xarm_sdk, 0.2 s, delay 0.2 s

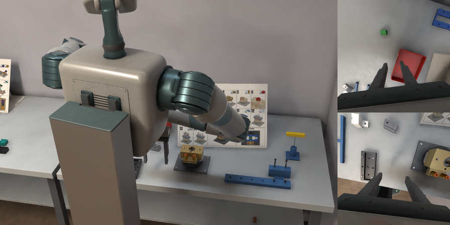R 346 47 923, -1 -1 -100, 27 -96 1, 80. L 633 241 923, -1 0 -100, 57 -82 0, 42. Base. Camera -896 -624 2019, 77 37 -52, 41 -91 -4
right.set_servo_cartesian([346.0, 47.4, 922.8, 179.6, 0.4, 15.7])
right.set_gripper_position(531)
left.set_servo_cartesian([632.6, 241.3, 923.4, -179.8, 0.4, 34.8])
left.set_gripper_position(282)
base.move(0.0, 0.0, 0.0)

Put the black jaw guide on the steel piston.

right.set_servo_cartesian([328.9, 145.7, 905.1, 180.0, 0.1, 15.7])
left.set_servo_cartesian([709.9, 320.1, 906.7, -180.0, -0.3, 15.4])
base.move(0.1, 0.0, 0.0)
